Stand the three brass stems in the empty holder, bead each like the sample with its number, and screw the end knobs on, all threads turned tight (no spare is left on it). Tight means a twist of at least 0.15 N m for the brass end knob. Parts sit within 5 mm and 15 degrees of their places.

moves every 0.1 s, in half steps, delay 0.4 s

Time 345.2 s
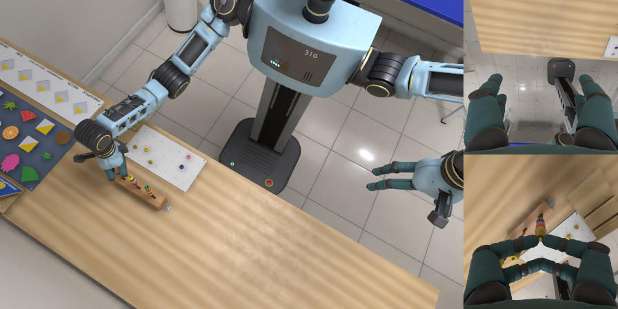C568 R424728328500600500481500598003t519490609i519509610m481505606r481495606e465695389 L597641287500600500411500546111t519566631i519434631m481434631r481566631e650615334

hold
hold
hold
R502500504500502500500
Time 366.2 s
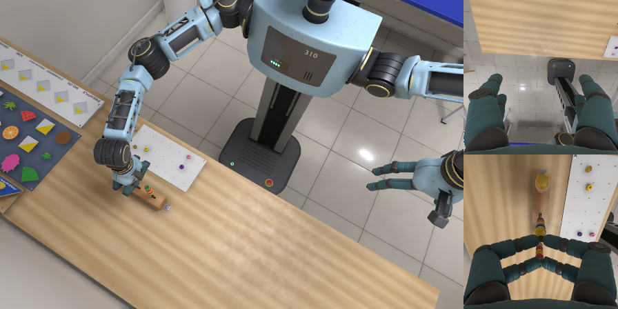C568 R437727317500600500548500587003t519491610i519510610m481508609r481492609e451676393 L597641287500600500411500546111t519566631i519434631m481434631r481566631e649615334

R478500500500642500500t500505497i500493496
R477500506500642500500m500496497r500504497
R479500510500642500500
R480500514500642500500t500506496i500492494m500495496r500505496
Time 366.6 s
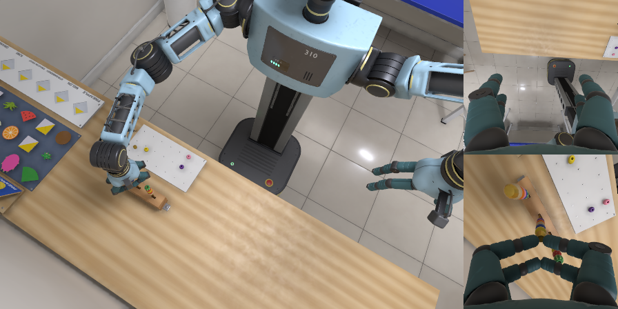C568 R435727315500600500591500541004t519490609i519510609m481506608r481493608e453676390 L597641287500600500411500546111t519566631i519434631m481434631r481566631e649615334

R484500518500642500500
R488500521500642500500t500507496i500490494m500494496r500506496
R491500523500642500500
R495500524500642500500t500507495i500489492m500493495r500507495
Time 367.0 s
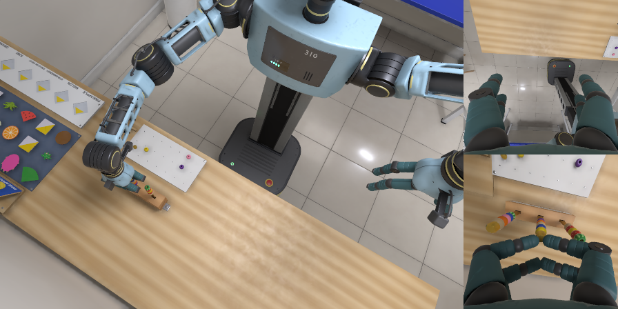C568 R431727315500600500587500450004t519490609i519510609m481506608r481494607e454677389 L597641287500600500411500546111t519566631i519434631m481434631r481566631e649615334

R499500526500642500500e492516521
R505500527500642500500t500508494i500488491m500493494e492518521
R510500523500642500500e496518520
R514500522500642500500e500522516
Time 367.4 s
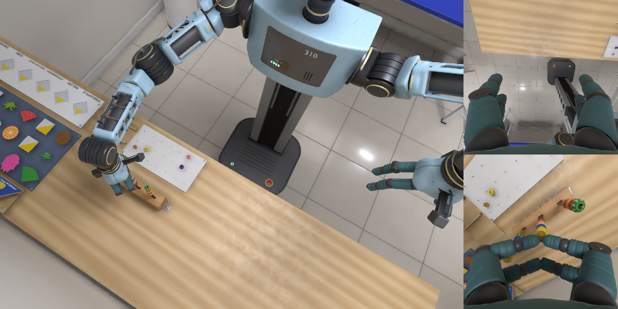C568 R429727318501600500520500402003t519491610i519511610m481505607r481494607e453679391 L597641287500600500411500546111t519566631i519434631m481434631r481566631e649615334

R518500518502642500500e505522511
R521500514500644500500
R523500509500644498500
R524500505500642498500
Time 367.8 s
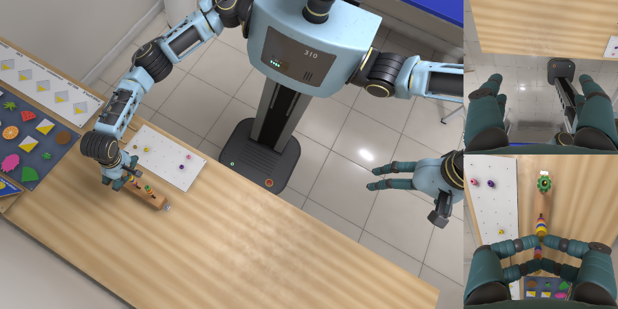C568 R429727322500600499440500420003t519491610i519511610m481505607r481494607e452683396 L596641287500600500411500546111t519566631i519434631m481434631r481566631e649615334

R524500501500642498500
R523500496500642500500
R521500490500642500500
R518500486502642500500e525510475
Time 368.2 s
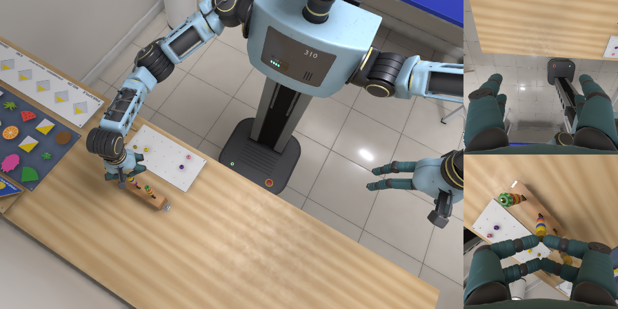C568 R432727324500600499402500482003t519491610i519511610m481505607r481494607e453686397 L597641287500600500411500546111t519566631i519434631m481434631r481566631e649615334

R514500483502642498500
R510500483500634500500
R507500489500596500500
hold
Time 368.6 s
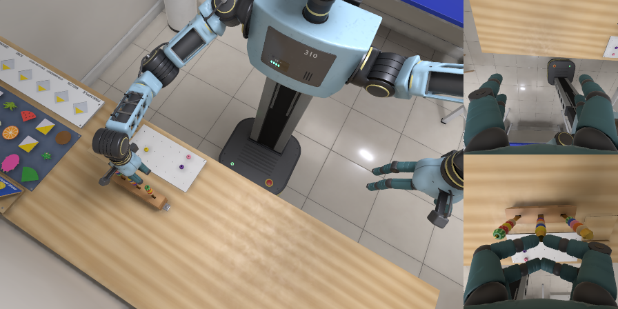C568 R436727323500600499421501561003t519491610i519511610m481505607r481494607e456691395 L596641287500600500411500546111t519566631i519434631m481434631r481566631e649615334

hold
R500500502
hold
hold
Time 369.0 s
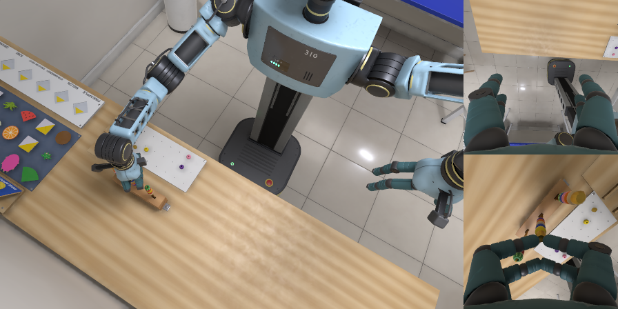C568 R438727320500600500486500599003t519491610i519511610m481505607r481494607e460692391 L597641287500600500411500546111t519566631i519434631m481434631r481566631e649615334

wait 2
Rt500504497i500493496m500496497r500504497
R500500504500496500500t500500499i500500501m500499500r500499500
R500500504500490500500t500498500i500502500m500502500r500498500
R499500506500482500500t500495500i500505500m500504500r500496500
R499500508500462500500t500491500i500510499m500510500r500492500
R499500512500438500500i500508500m500510501r500492501
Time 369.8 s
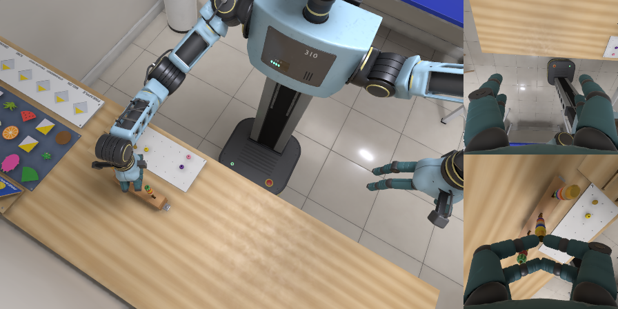C568 R438727320500600500493500600003t519491610i519511610m481505607r481494607e461692390 L597641287500600500411500546111t519566631i519434631m481434631r481566631e649615334

R494498517498406500500t500496499i500503499r500493501
R490498521498380500500t500499500r500496501
R486498521500364500500i500499500
R482500516500358500500e472476519
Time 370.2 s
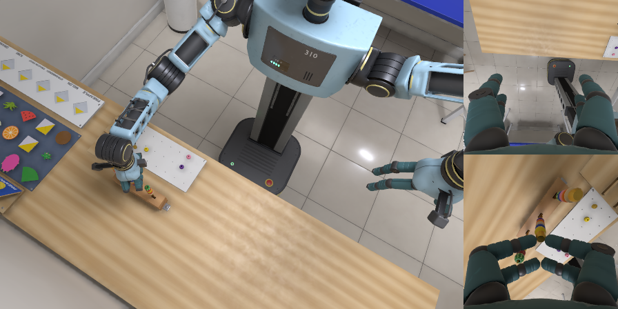C568 R438728320500600500479500598016t519484609i519517609m481511608r481488607e460692392 L597641287500600500411500546111t519566631i519434631m481434631r481566631e649615334

R479500512500358500500r500499501
R477500508500358500500
R477498504500358500500
R480498498500358500500
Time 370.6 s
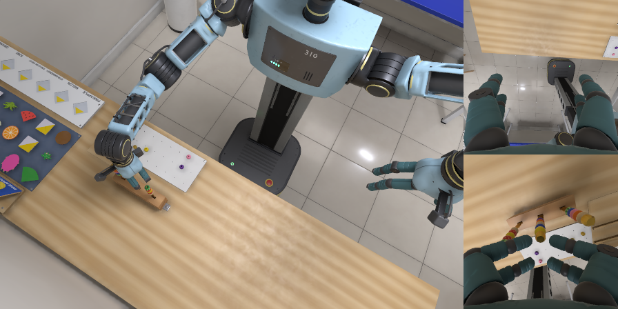C568 R436727323500600500421500561020t519482609i519518609m481517609r481483608e456690396 L597641287500600500411500546111t519566631i519434631m481434631r481566631e649615334

R481498494500358500500
R481498490500358500500
R483498486500358500500
R490498483500358500500
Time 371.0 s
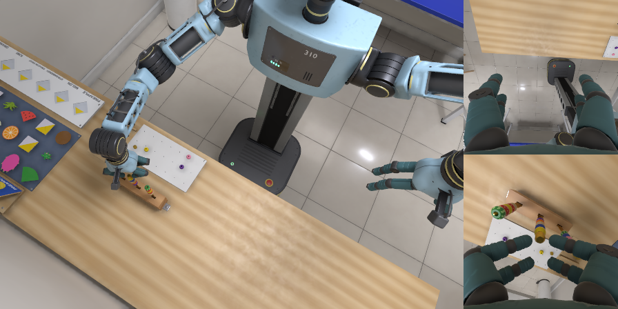C568 R432728324500600500402500481020t519482609i519518609m481517609r481483609e453686397 L596641287500600500411500546111t519566631i519434631m481434631r481566631e649616334

R494498481498358500500
R500498480498356500500
R504498480498356500500
R508498481500356500500
